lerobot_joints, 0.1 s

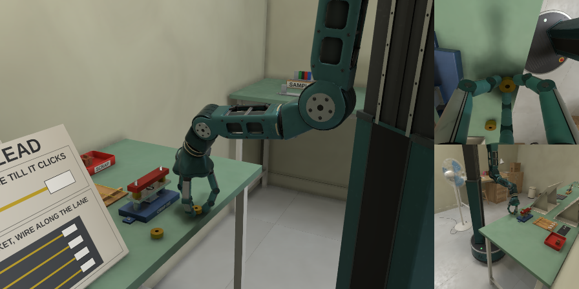R joints 47 -5 85 -16 -47 -153, 278 -242 17, -2 6 -100, -39 92 6, 24, tips 0 -19 152, 19 11 152, -18 10 152. Torso joints 817. Base. Camera 512 648 514, -29 -90 -34, -95 31 1
{"j1.pos": 47.3, "j2.pos": -4.7, "j3.pos": 85.4, "j4.pos": -15.8, "j5.pos": -47.0, "j6.pos": -152.8, "grip.pos": 16, "thumb_x.pos": 0.0, "thumb_y.pos": -18.9, "thumb_z.pos": 152.2, "index_x.pos": 18.7, "index_y.pos": 10.8, "index_z.pos": 152.1, "middle_x.pos": -17.8, "middle_y.pos": 10.3, "middle_z.pos": 152.3, "t1.pos": 817.0, "forward.pos": 0.0, "left.pos": 0.0, "turn_left.pos": 0.0}

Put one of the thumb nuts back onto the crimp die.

{"j1.pos": 47.3, "j2.pos": -4.8, "j3.pos": 85.6, "j4.pos": -15.8, "j5.pos": -47.1, "j6.pos": -152.8, "grip.pos": 6, "thumb_x.pos": 0.0, "thumb_y.pos": -12.9, "thumb_z.pos": 150.2, "index_x.pos": 10.9, "index_y.pos": 5.9, "index_z.pos": 148.4, "middle_x.pos": -10.2, "middle_y.pos": 5.5, "middle_z.pos": 148.6, "t1.pos": 817.0, "forward.pos": 0.1, "left.pos": 0.0, "turn_left.pos": 0.0}
